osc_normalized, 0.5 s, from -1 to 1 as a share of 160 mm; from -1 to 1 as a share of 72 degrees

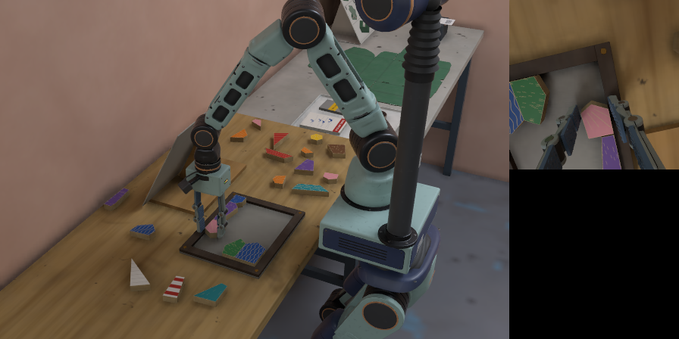R 390 182 39, 1 0 -100, 100 4 1, 46. Base. Camera -345 1352 1086, 39 -75 -54, -89 -46 -1

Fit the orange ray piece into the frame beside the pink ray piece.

[-0.041, -0.384, 0.237, -0.001, 0.000, 0.098, 0.33, 0.000, 0.000, 0.000]
